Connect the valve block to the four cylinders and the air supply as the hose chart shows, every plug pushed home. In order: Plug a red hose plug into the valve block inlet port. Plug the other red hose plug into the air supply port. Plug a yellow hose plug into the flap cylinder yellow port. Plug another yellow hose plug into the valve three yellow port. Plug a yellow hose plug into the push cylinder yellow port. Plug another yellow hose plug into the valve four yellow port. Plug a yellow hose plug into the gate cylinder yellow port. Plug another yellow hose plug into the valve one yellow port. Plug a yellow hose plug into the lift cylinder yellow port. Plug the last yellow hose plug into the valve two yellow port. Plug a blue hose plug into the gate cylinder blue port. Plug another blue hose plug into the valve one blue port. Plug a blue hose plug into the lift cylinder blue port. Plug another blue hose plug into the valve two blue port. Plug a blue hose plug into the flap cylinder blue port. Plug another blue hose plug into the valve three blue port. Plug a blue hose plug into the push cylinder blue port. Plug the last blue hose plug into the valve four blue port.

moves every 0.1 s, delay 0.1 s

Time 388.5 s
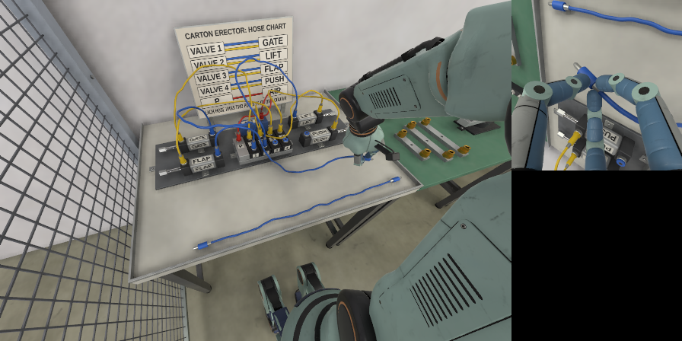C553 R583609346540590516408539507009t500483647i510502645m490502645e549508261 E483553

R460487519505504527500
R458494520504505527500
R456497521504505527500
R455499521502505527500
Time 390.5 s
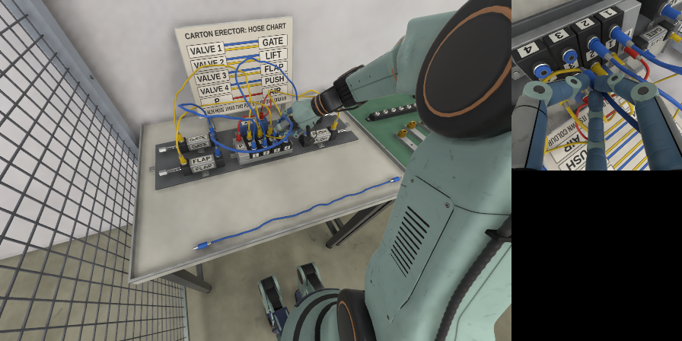C553 R522607373437573526432432528008t500483647i509501644m491504645e551516283 E483553

hold
hold
hold
hold
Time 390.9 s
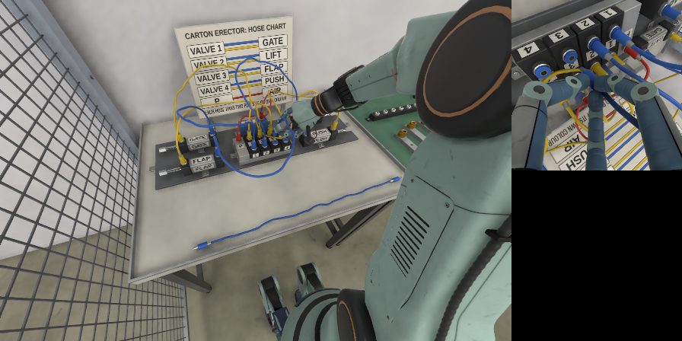C553 R522607373437573526432432528008t500483647i509501644m491504645e551516283 E483553

R500500500500501500500
R500501500498503499500
R500501500496504498500
R500501501495505497500
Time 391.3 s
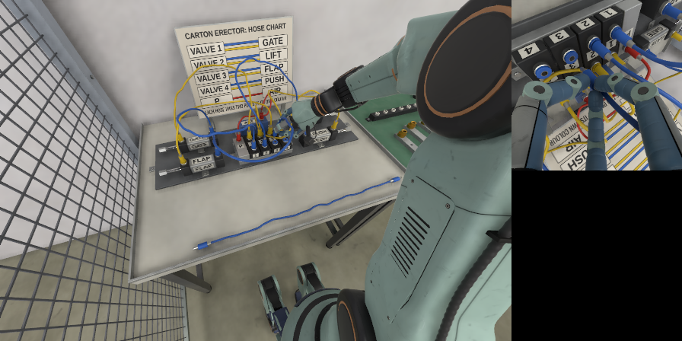C553 R522607373438574526433433530008t500483647i509501644m491504645e551516283 E483553

R500502501494505497500
R500503500494505498500
R500502500494506498500
R500502500494506497500
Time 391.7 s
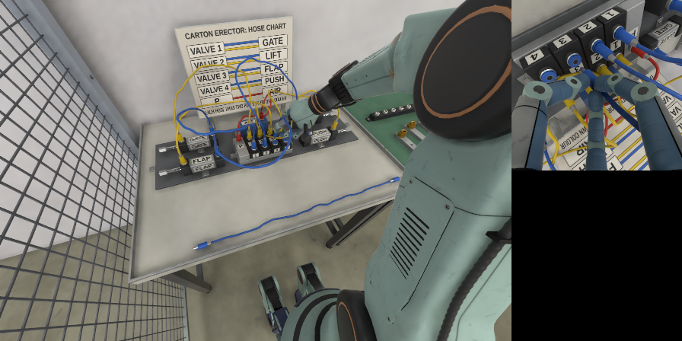C553 R522608373442578524433438541008t500483647i509501644m491504645e550516283 E483553

R500502501495505497500
R500504501496503498500
R500505500497502499500
R500505499
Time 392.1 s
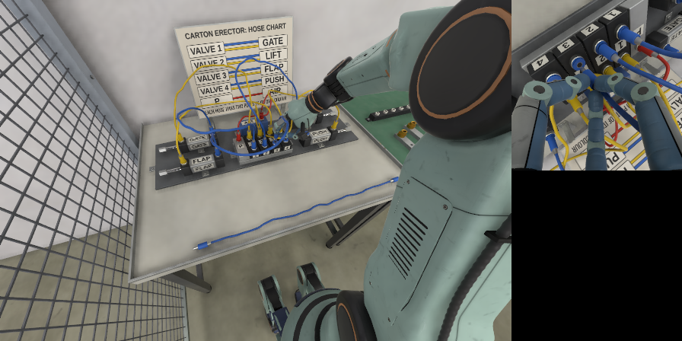C553 R522609373447582522434444550008t500483647i509501644m491504645e550516283 E483553

R500505499
R501505500
R501505500
R501505500
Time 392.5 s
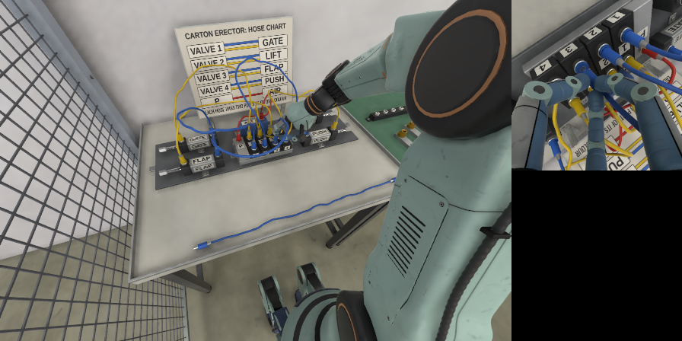C553 R522611373448582521434445551008t500483647i509501644m491504645e550517284 E483553

R501506500
R500507500
R500508500
hold
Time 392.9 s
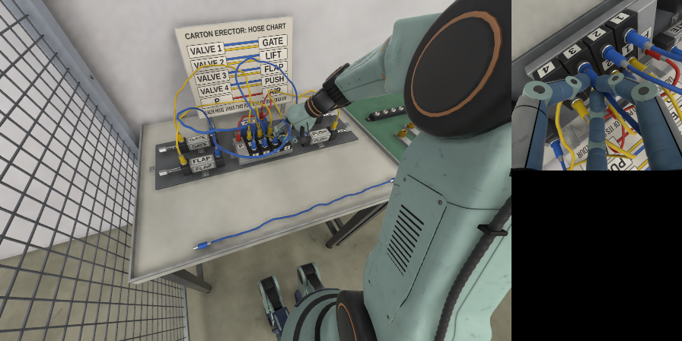C553 R523613373447582522434445551009t500483647i509501644m492505645e550517285 E483553

hold
hold
R500507501
R500511501
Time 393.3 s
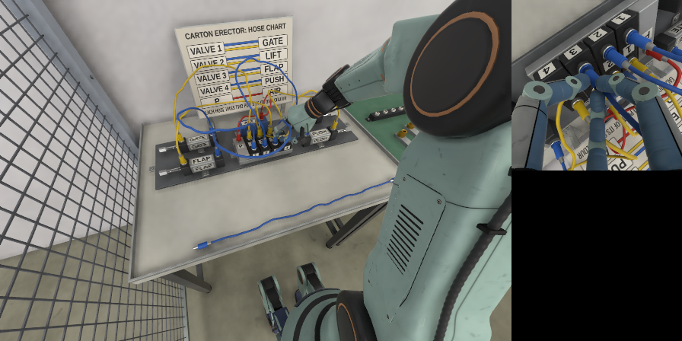C553 R523614373447582522434444551009t500483647i510502645m492506645e550517285 E483553

R501514501i489497495
R501516500i489497495
R501515500
R501518500i492496497
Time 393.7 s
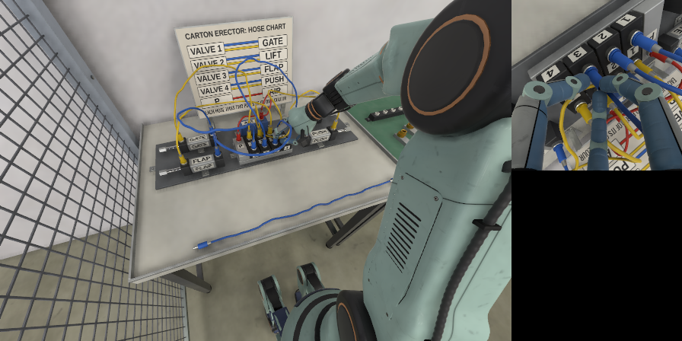C553 R523616373447582522435444550012t500483647i511507645m493509645e550518287 E483553

hold
hold
hold
R496508503i491492496
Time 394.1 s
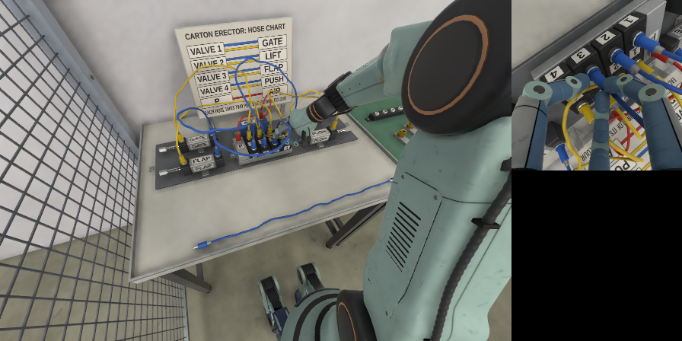C553 R524616373446581523435443550015t500483647i512511646m493512645e550518287 E483553

R494501503i494495498
R493494503
R494490502i494500499m508495496
R497491501i496504500m507499497
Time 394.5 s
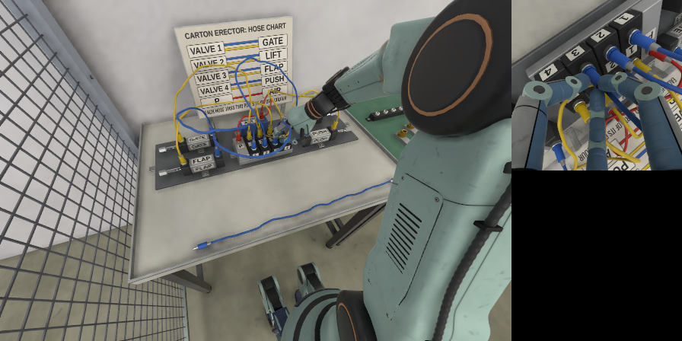C553 R523614373447582521434444551008t500483647i511503645m494504644e550517286 E483553

R499495500i497506500m507501497
Ri496504500m508500496
Ri495499498m507497496
hold
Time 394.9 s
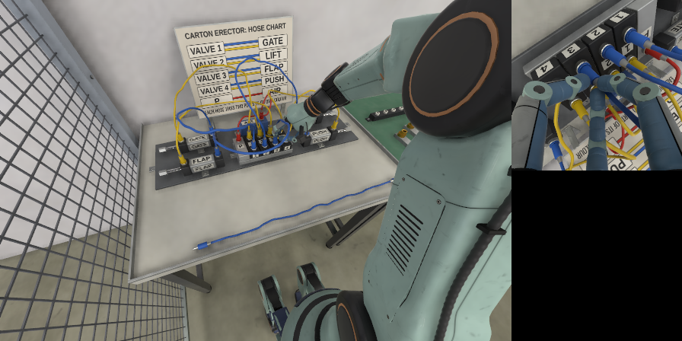C553 R522613374448583521434445551007t500483647i510503645m495504644e550517285 E483553

Ri495498498
Ri495499498
hold
R501499499t500502500i504508502m490506504
R502498499i504509502m489508504
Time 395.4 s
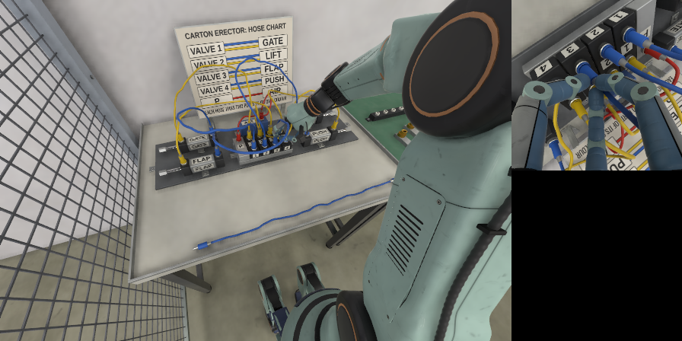C553 R522613374448582521434445551006t500483647i510501645m495502643e550517285 E483553

R505495498i505510501m488508504
R508492497i503507501m497502501
R511488495i501503500m501499500
R515483493i499498500
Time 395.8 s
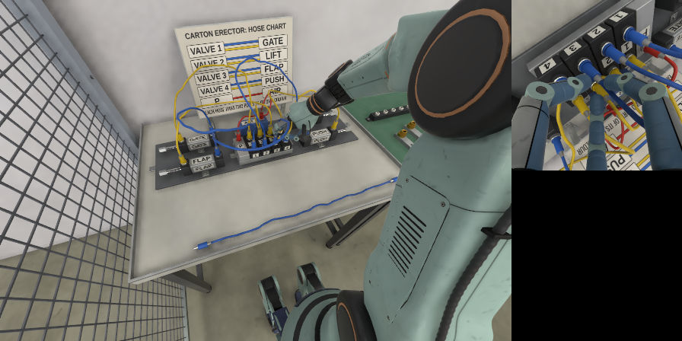C553 R524610373448582522434445551019t500485647i515511647m484509647e550516283 E483553

R519476492i499496500
R522468491
R523463490
R522459491
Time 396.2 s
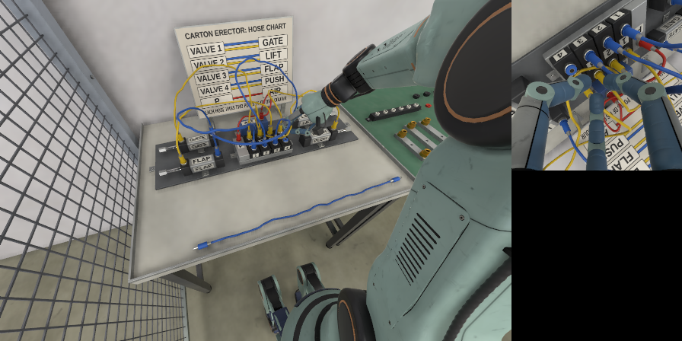C553 R532600369447582522434445551016t500484647i514508647m486508647e551513277 E483553

R520460492
R516468494
R510480496
R504491498
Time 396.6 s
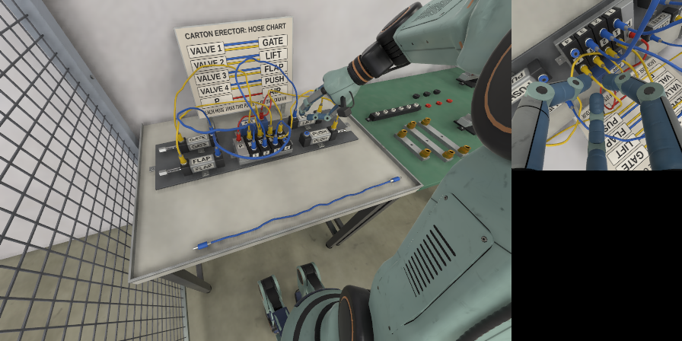C553 R541584366448582522434445551016t500485647i514508647m486508647e552511271 E483553

hold
hold
hold
hold
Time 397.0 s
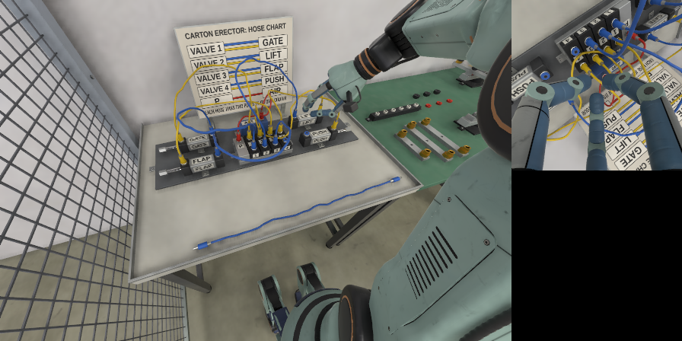C553 R542581365448582521434445551016t500485647i514508647m486508647e552511270 E483553

hold
hold
hold
hold
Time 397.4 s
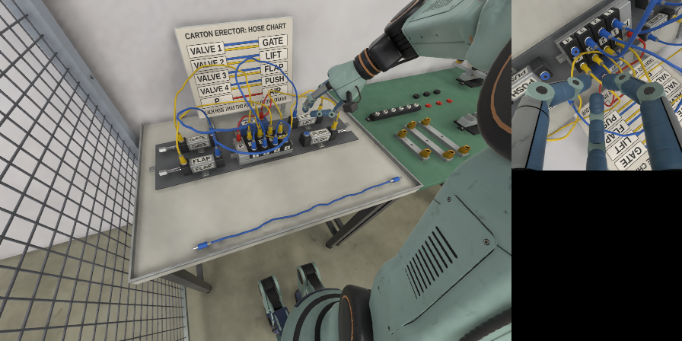C553 R542581365448582521434445551016t500485647i514508647m486508647e552511270 E483553

R505500494500500495500
R510501485500499490500
R516502476500498484500
R521502470500498479500
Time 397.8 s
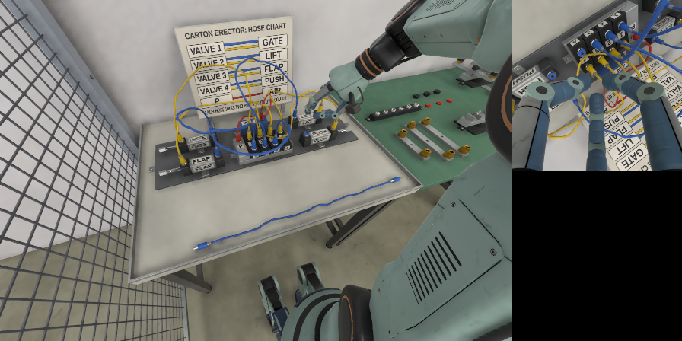C553 R544582362453586521430450551016t500485647i514508647m486508647e551510267 E483553

R524503466500498476500
R525504464500497474500
R528505465500496474500
R531506466500496474500
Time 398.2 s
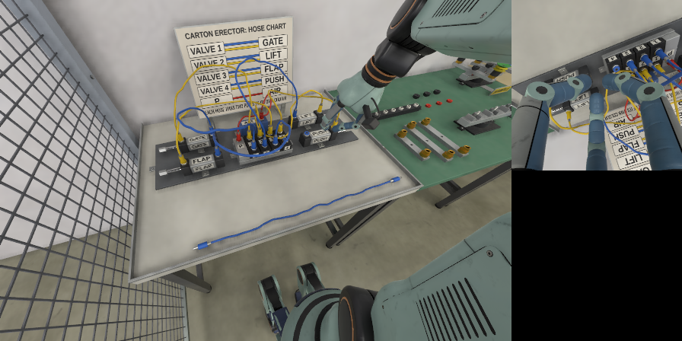C553 R555584348484596521415475547015t500485647i514508647m486508647e547507251 E483553

R534509469499495474500
R537511473498495474500
R541513480497495474500
R544515487496494474500
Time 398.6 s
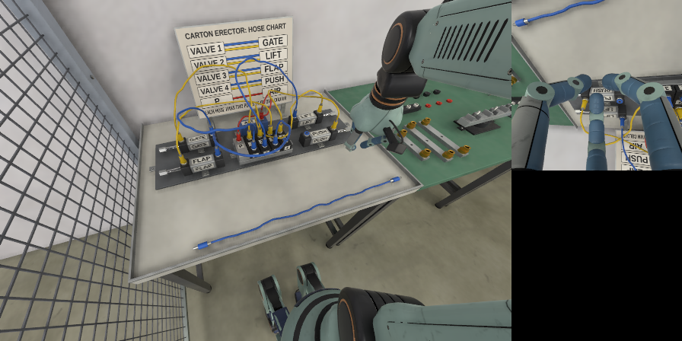C553 R571587335518596521409509541015t500485647i514508647m486508647e546506238 E483553

R546519495494492475500
R547522502493491476500
R546526507492490477500
R545530509490489479500
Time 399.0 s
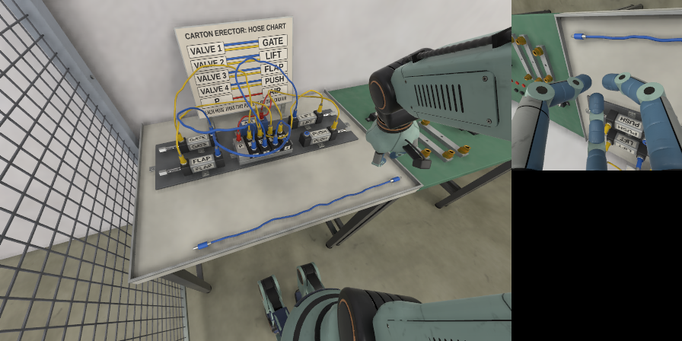C553 R591595332549585518414543528015t500485647i514508647m486508647e546506242 E483553

R541535509488487482500
R536540509487485484500
R530543508487485488500
R523543507489487492500
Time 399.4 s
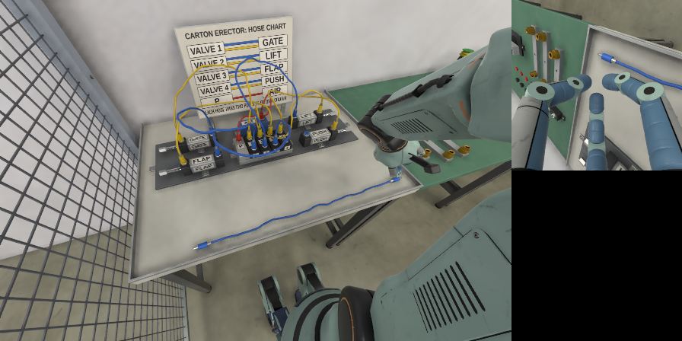C553 R610609336567572516426568503015t500485647i514508647m486508647e549508261 E483553

R518539505493491494500
R513533504496495497500
R509525503498497499500
R506517502
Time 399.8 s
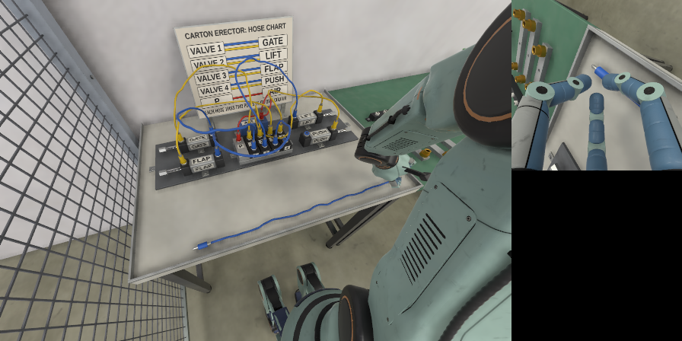C553 R618625338571568517433573485015t500485647i514508647m486508647e554513278 E483553

R503509501
hold
R500501500
hold
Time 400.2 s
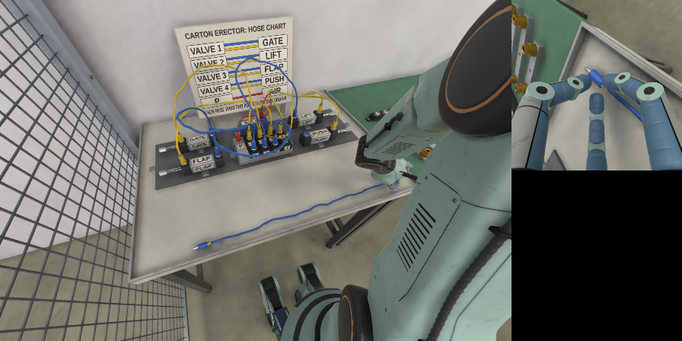C553 R620630339571568517434573484015t500485647i514508647m486508647e555516282 E483553

hold
R503502502
R505505504
R505507504
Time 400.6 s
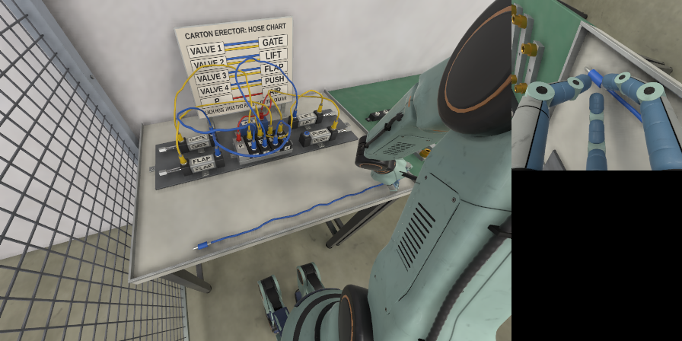C553 R620630339571568517434573484015t500485647i514508647m486508647e556516283 E483553

R503507503
R501507501
R500506500
R500506500
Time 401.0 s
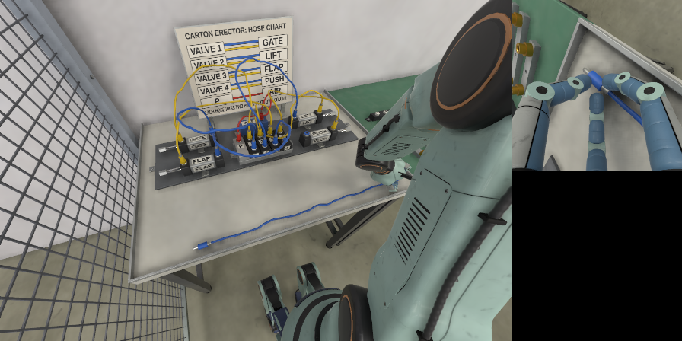C553 R622634340571568517434573484015t500485647i514508647m486508647e557518286 E483553

R500505500
R500503500
hold
Ri500502500
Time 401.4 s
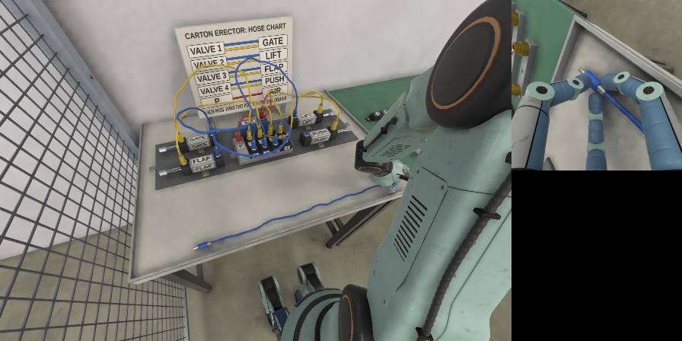C553 R622635340571568517434573484014t500485647i514506647m486506646e558518288 E483553

Rm501502500
Rt500498500i490496498m510496498
Ri484493492m516493492
Ri486494493m513494493
Ri488498494m511497494
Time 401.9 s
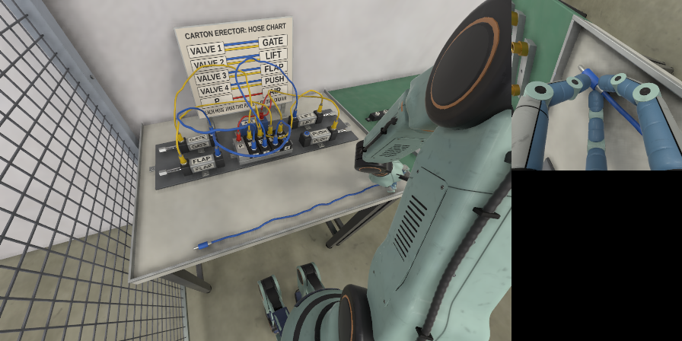C553 R622636340571568517434573484010t500483647i510503646m490504646e558519288 E483553

Ri489500495m511499495
hold
hold
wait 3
R500495500
